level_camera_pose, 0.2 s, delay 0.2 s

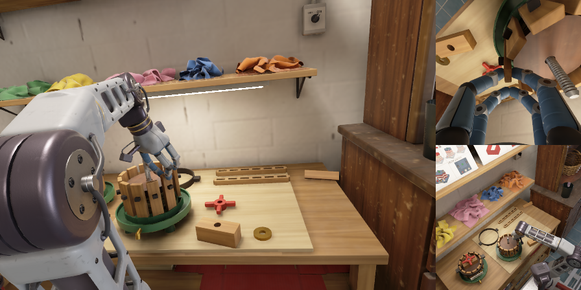R -169 274 664, 23 92 32, -80 -1 60, 6, tips 18 -11 146, 18 11 146, -18 7 146, -18 -3 146. Base. Camera 458, -3 31 95, 99 11 0
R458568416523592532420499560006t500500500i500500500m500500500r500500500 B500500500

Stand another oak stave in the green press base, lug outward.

R458570416522592532420499560000t500516493i500477488m500479489r500521488
